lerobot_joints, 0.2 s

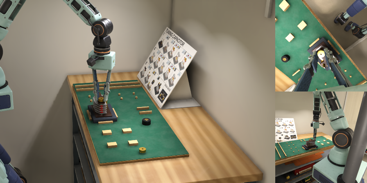R joints -10 31 -45 110 27 51 79, 432 -202 121, -1 0 -100, -78 62 1, 22. Torso joints 377. Base. Camera -244 -1776 851, 44 81 -38, 89 -46 3
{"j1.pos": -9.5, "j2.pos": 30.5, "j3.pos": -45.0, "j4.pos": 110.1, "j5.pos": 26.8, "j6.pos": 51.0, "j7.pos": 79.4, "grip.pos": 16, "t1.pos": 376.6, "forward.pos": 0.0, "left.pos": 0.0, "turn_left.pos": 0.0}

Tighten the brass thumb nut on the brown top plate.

{"j1.pos": -10.0, "j2.pos": 30.8, "j3.pos": -45.7, "j4.pos": 110.0, "j5.pos": 27.3, "j6.pos": 51.2, "j7.pos": 82.0, "grip.pos": 13, "t1.pos": 376.6, "forward.pos": 0.0, "left.pos": -0.1, "turn_left.pos": 0.0}
